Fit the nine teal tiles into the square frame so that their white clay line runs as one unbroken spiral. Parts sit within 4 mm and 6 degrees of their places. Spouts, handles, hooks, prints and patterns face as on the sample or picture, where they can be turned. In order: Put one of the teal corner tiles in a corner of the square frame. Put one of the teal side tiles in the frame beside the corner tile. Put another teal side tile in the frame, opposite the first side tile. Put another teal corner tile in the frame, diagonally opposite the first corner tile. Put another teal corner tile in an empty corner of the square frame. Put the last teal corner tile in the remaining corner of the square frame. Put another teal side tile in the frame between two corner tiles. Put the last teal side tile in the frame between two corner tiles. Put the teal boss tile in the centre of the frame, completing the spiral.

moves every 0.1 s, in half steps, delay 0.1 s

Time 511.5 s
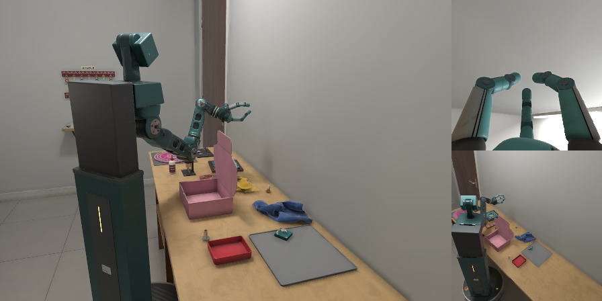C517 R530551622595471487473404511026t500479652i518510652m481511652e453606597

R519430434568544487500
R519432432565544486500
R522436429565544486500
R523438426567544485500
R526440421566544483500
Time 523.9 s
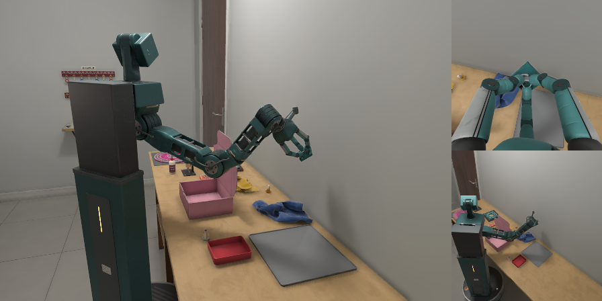C517 R573572508572565524516517403012t500486652i512507652m487507652e494586497

R494390551478468444500
R492392551478468442500
R491396552477468440500
R488400551476470438500
R486402551474470437500t500510495i488493493m514491492
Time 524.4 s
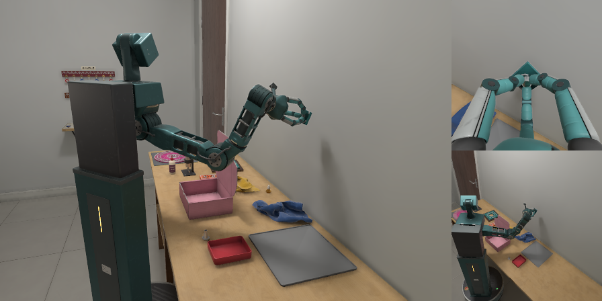C517 R572542523589527538543481412012t500486652i512507652m487507652e497580499

R487406553474470437500m514491492
R485410554475470435500m514491492
R484414557475468435500i487493493m514491492
R482418557473470435500i487493493m514490492
R480424558473470433500i487493493m514490492
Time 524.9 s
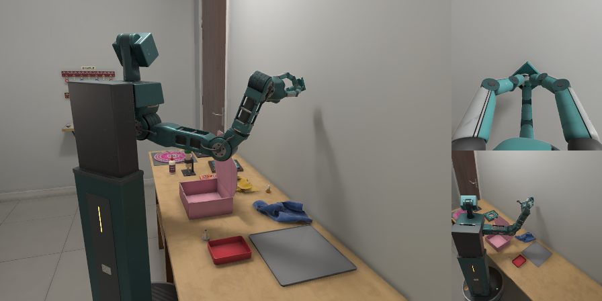C517 R568517538579488560541436434012t500486652i512507652m487508652e500571502

R477428561472472431500m514490492
R476436565472472431500m514490492
R475442568470474432500m514490492
R473452573468476433500i487493493m514490492
R470460578466476433500t500512494i485492491m516489490
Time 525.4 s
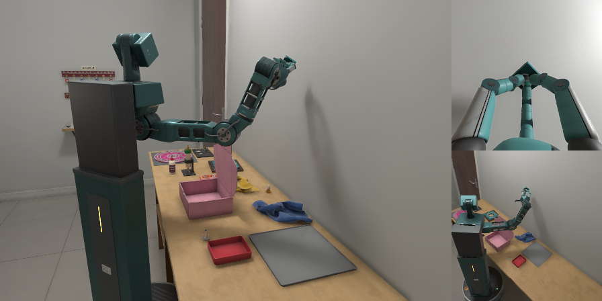C517 R561499555545468583504408462012t500486652i512507652m487508652e503559508

R466474586467476435500t500510495i487493492m514490491
R463486593465474436500t500511494i485492491m516489490
R461500600466474438500t500513493i483491490m517488489
R456510604466474440500t500515492i481490488m519487487
R455522607470474443500i482490488m519487487
